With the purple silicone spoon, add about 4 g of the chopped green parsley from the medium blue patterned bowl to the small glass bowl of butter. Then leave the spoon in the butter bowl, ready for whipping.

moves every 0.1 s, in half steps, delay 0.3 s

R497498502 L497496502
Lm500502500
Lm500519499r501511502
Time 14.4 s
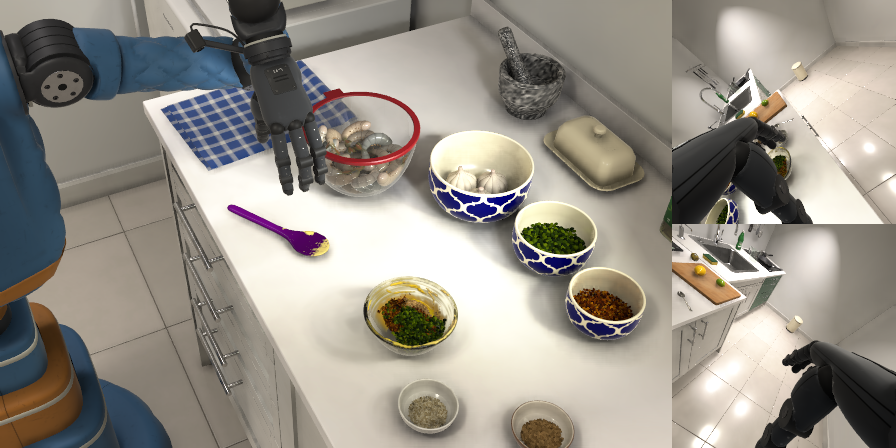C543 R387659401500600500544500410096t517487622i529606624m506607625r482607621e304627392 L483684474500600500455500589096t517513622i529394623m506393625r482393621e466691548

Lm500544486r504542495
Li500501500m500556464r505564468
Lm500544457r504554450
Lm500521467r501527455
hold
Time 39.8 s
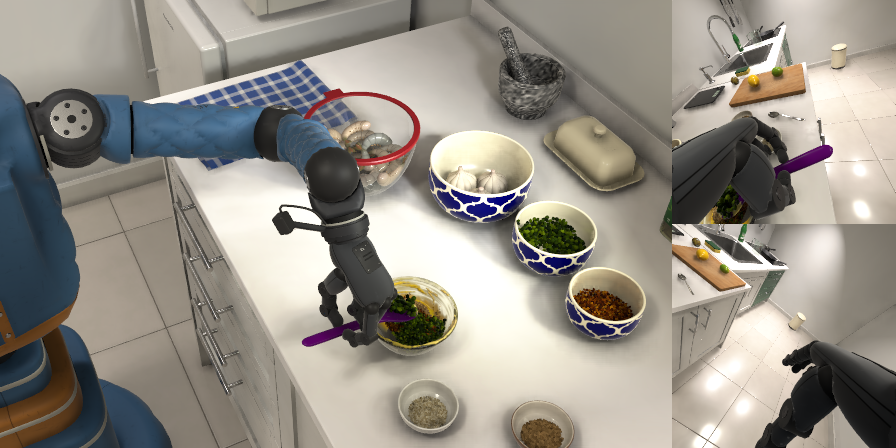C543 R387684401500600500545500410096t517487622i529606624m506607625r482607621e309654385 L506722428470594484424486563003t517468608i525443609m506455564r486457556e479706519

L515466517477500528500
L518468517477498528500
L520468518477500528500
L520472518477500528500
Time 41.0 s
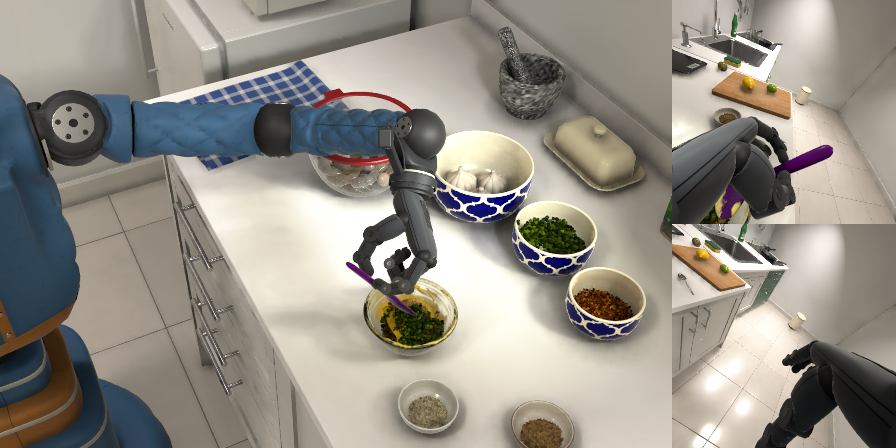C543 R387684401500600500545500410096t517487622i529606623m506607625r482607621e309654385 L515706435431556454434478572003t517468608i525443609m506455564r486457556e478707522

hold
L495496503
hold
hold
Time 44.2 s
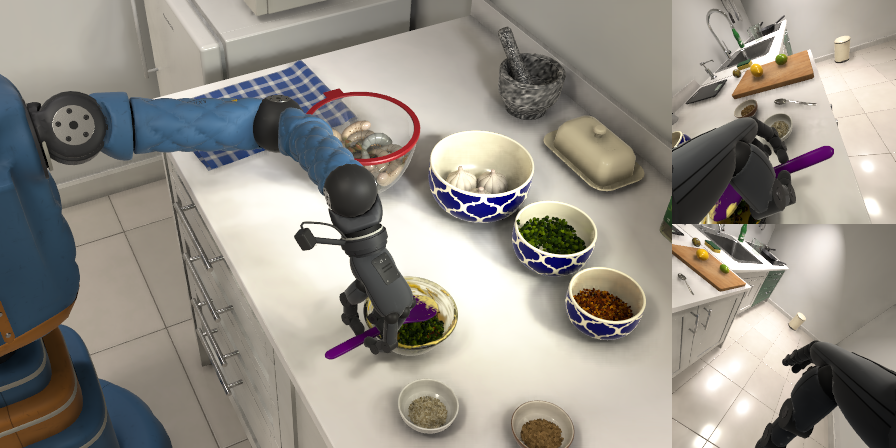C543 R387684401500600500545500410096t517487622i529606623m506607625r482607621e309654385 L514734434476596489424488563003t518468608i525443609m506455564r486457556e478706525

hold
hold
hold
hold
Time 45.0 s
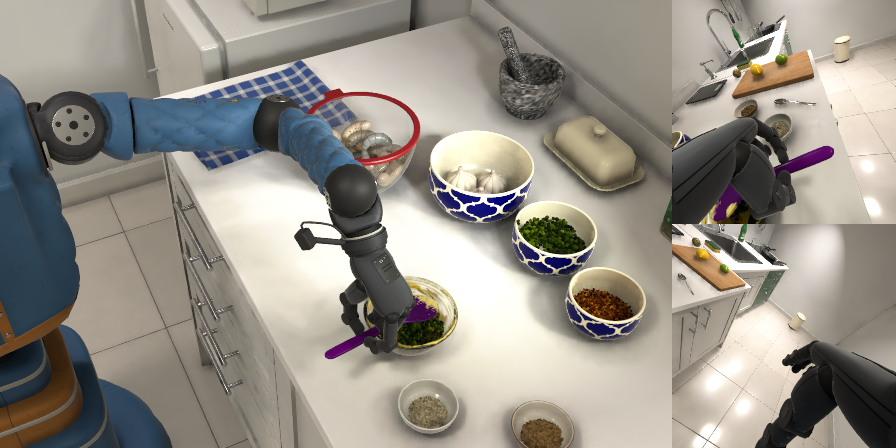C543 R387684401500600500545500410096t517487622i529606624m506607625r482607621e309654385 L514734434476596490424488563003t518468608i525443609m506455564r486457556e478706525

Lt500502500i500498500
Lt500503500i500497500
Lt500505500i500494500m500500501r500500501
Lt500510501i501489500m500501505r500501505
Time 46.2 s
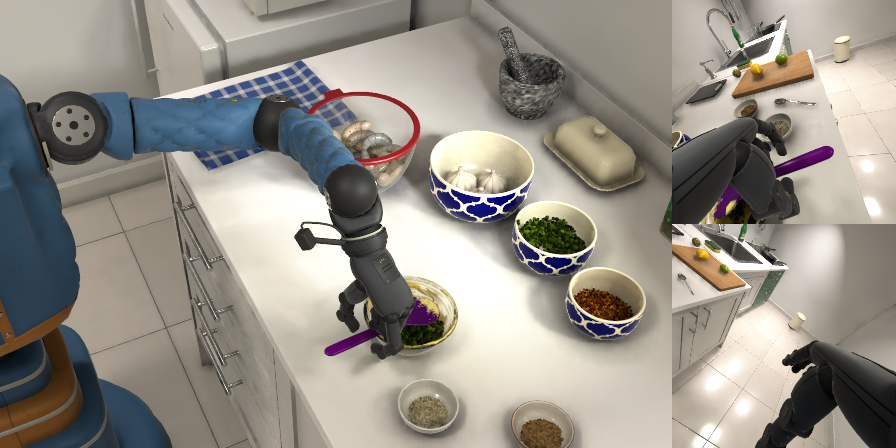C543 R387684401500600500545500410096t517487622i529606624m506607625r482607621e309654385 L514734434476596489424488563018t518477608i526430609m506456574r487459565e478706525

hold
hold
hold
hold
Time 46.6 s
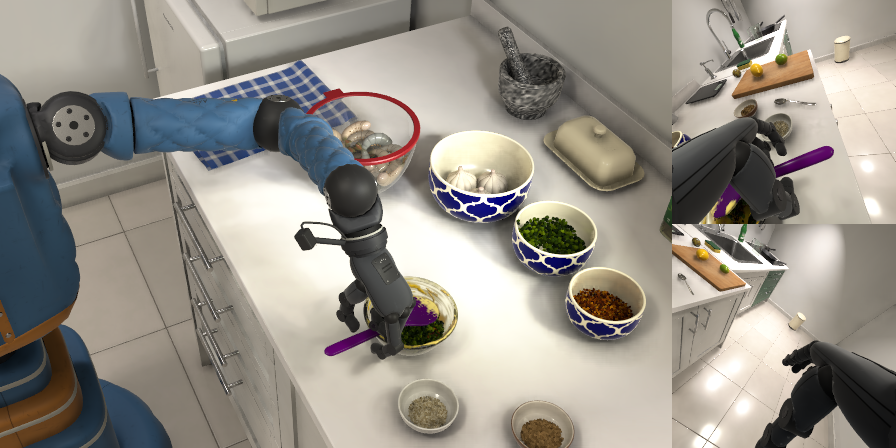C543 R387684401500600500544500410096t517487622i529606623m506607625r482607621e309654385 L514734434476596489424488563017t518477608i526430609m506456575r487460566e478706525

hold
hold
hold
hold
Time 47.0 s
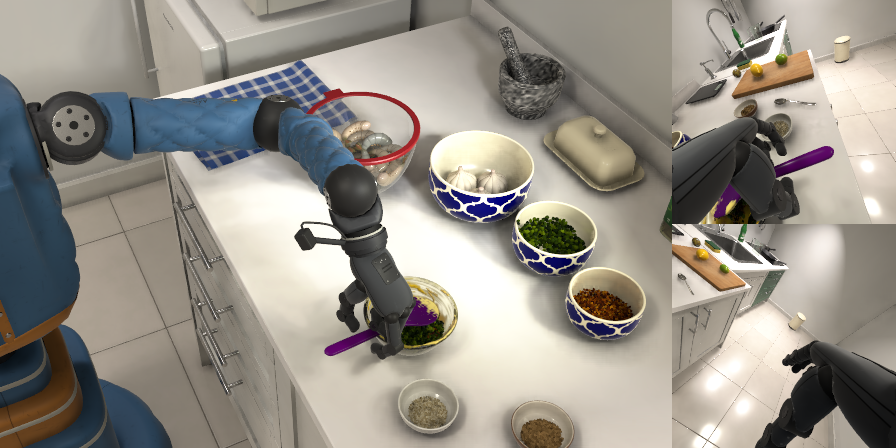C543 R387684401500600500544500410096t517487622i529606623m506607625r482607621e309654385 L514734434476596489424488563018t518477608i526430609m506456575r487460566e478706525

L499490503t500505500i501495500
L499482503t500511503i501490503
L500468504t499515510i501485510
L498454508t499515514i501484515
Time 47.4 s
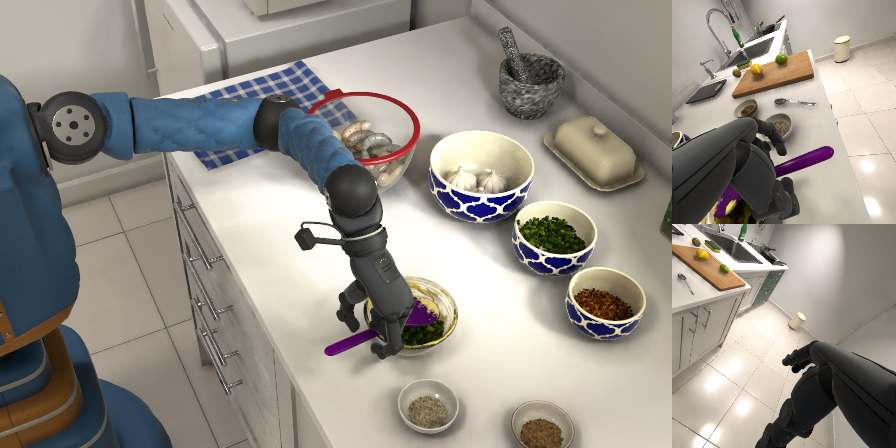C543 R387684401500600500545500410096t517487622i529606624m506607625r482607621e309654385 L514734434476596490424488563018t518477608i526430609m506456575r487460566e478706525

L490438511t500510512
L478428513
L468418517
L463414520
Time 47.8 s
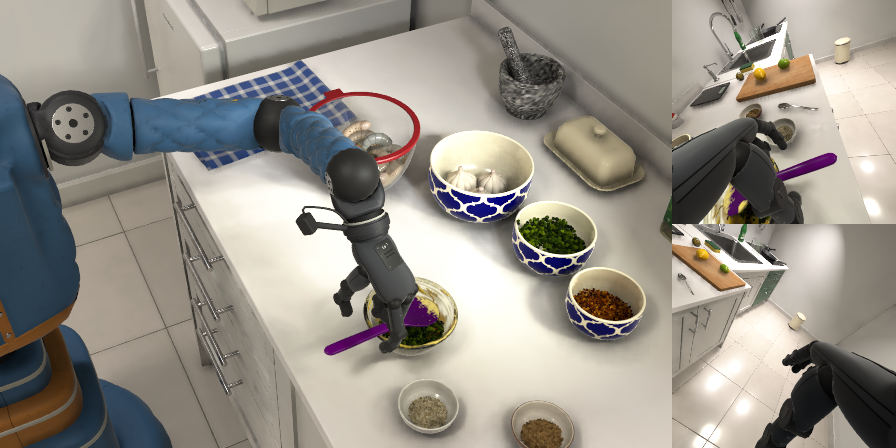C543 R387684401500600500545500410096t517487622i529606623m506607625r482607621e309654385 L514727435476596489424488563043t516494619i527412622m506456575r487460566e478705524

L462420518t500502500
L467428515
L474446511
L482464509
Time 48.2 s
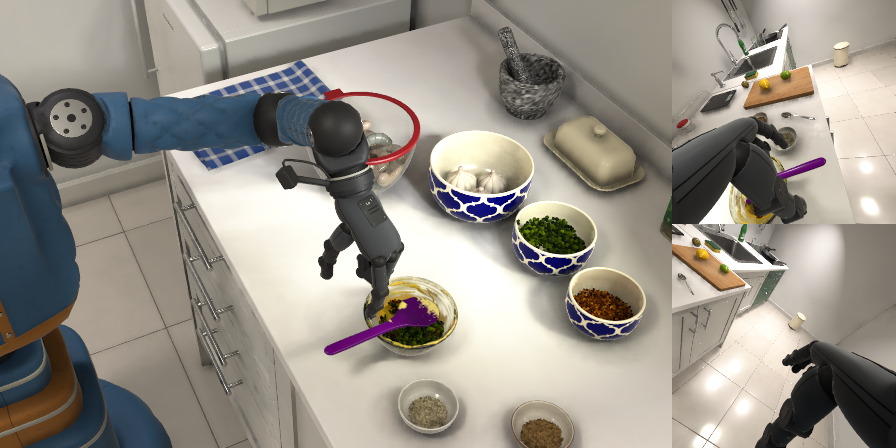C543 R387684401500600500544500410096t517487622i529606624m506607625r482607621e309654385 L508709439476596489423488563047t517496623i528410625m506456575r487460566e479702523

L491482505
L497492502
hold
hold
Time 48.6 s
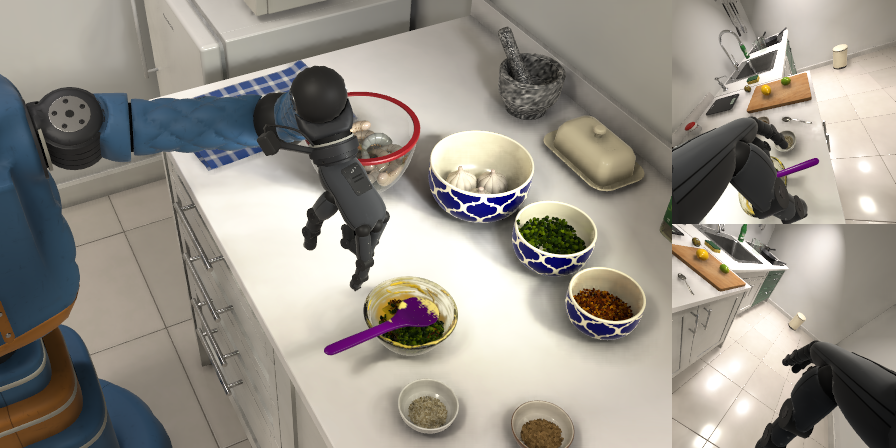C543 R387684401500600500544500410096t517487622i529606624m506607625r482607621e309654385 L503700441476596489424488563049t517498623i528410625m506456575r487460566e479700520

hold
hold
hold
hold
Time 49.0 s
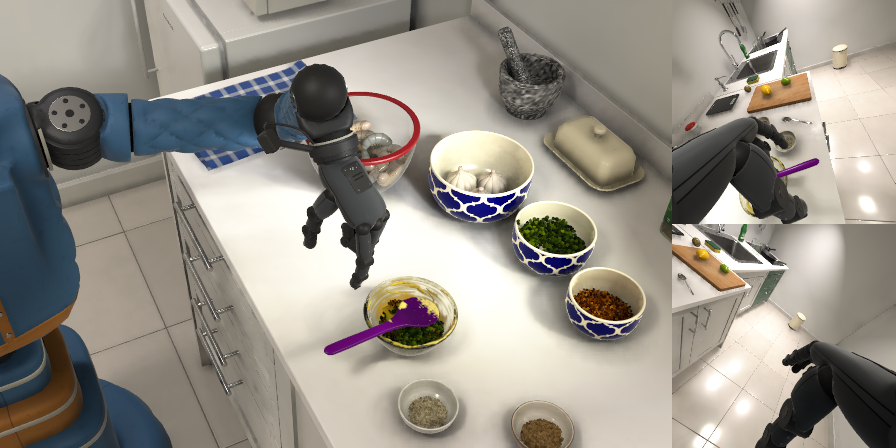C543 R387684401500600500545500410096t517487622i529606623m506607625r482607621e309654385 L503699441476596489424488563049t517498623i528410625m506456575r487460566e479700519

hold
hold
hold
hold
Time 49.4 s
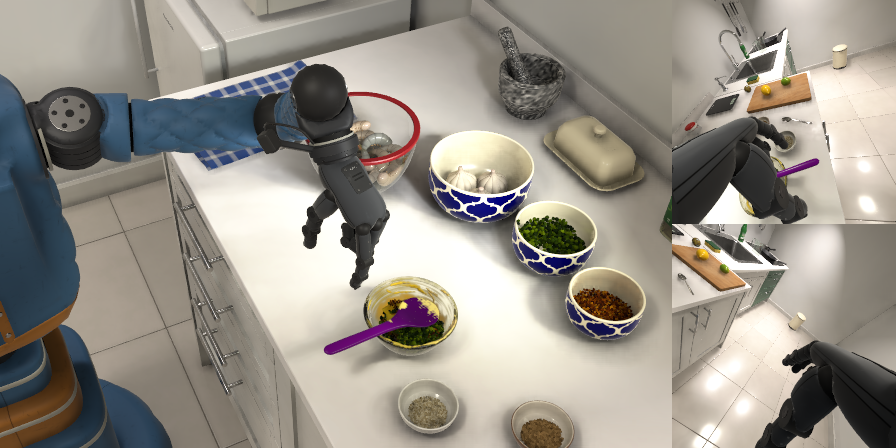C543 R387684401500600500545500410096t517487622i529606623m506607625r482607621e309654385 L503699441476596489424488563049t517498623i528410625m506456575r487460566e479700519

hold
hold
hold
hold
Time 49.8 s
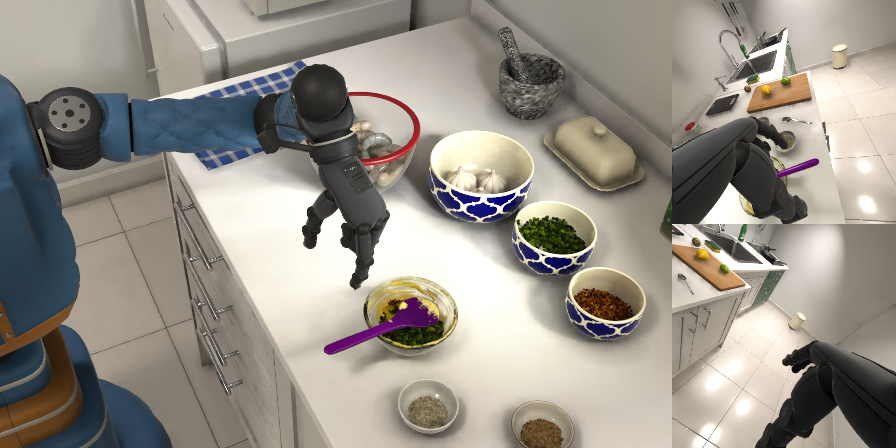C543 R387684401500600500544500410096t517487622i529606623m506607625r482607621e309654385 L503700441476596489424488563049t517498623i528410625m506456575r487460566e479700519

hold
hold
hold
hold
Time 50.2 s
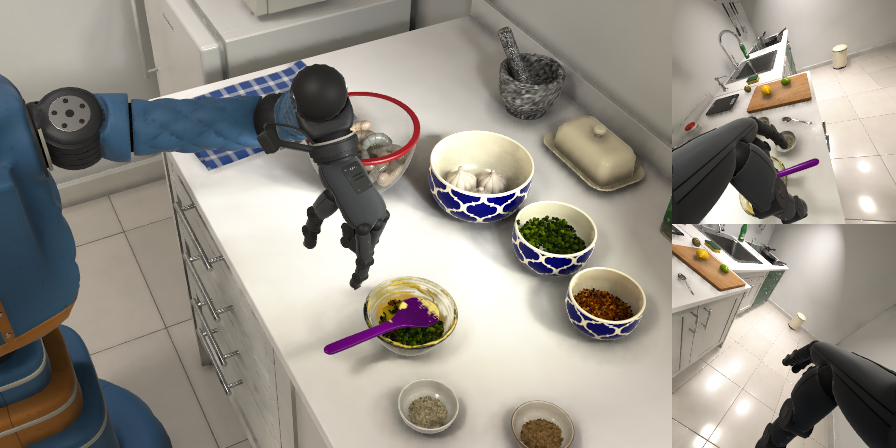C543 R387684401500600500544500410096t517487622i529606623m506607625r482607621e309654385 L503700441476596489424488563049t517498623i528410625m506456575r487460566e479700519

hold
hold
hold
hold
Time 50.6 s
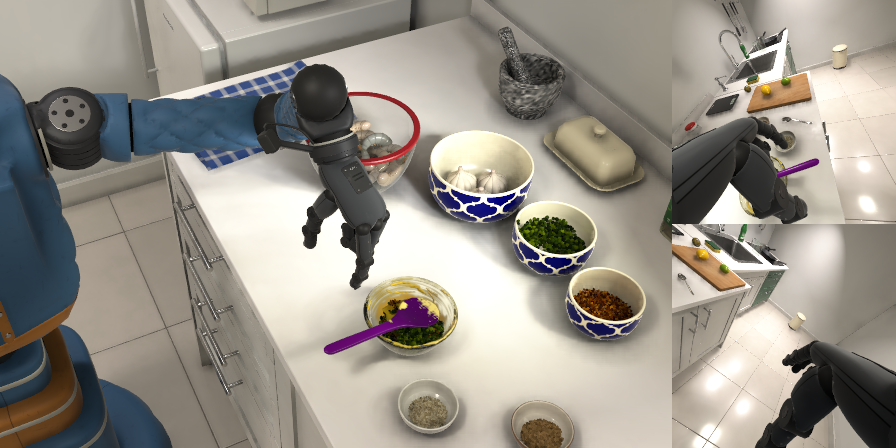C543 R387684401500600500544500410096t517487622i529606623m506607625r482607621e309654385 L503700441476596489424488563049t517498623i528410625m506456575r487460566e479700519

hold
hold
hold
hold
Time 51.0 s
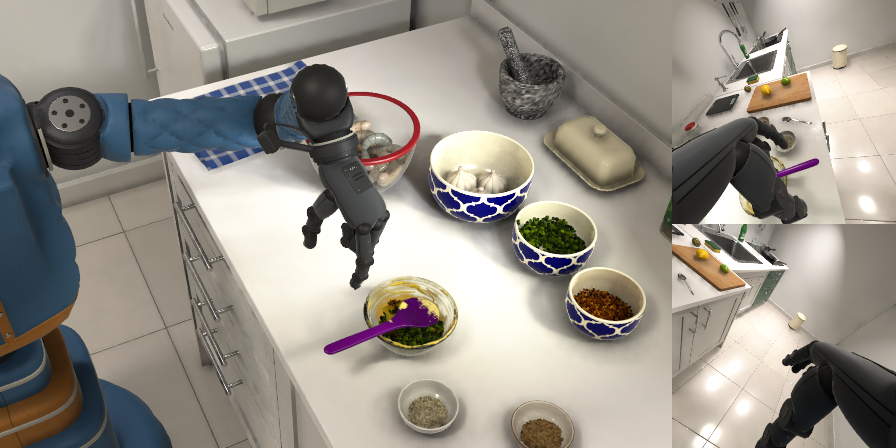C543 R387684401500600500544500410096t517487622i529606624m506607625r482607621e309654385 L503699441476596489424488563049t517498623i528410625m506456575r487460566e479700519

hold
hold
hold
hold
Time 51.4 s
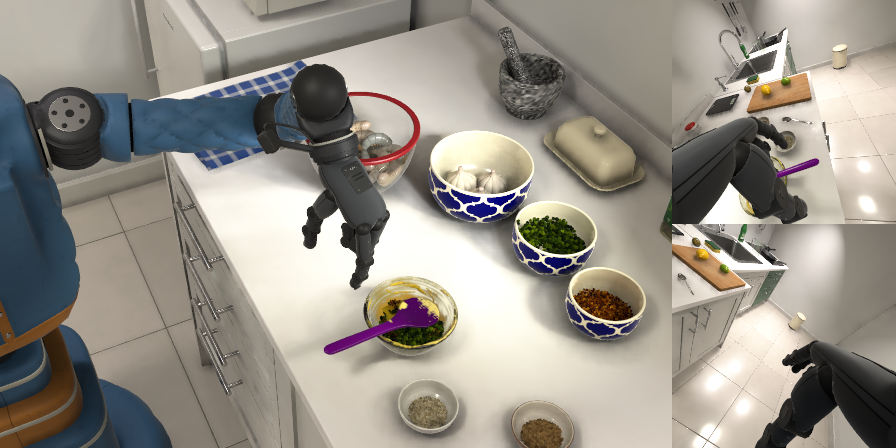C543 R387684401500600500545500410096t517487622i529606624m506607625r482607621e309654385 L503700441476596489424488563049t517498623i528410625m506456575r487460566e479700519

done
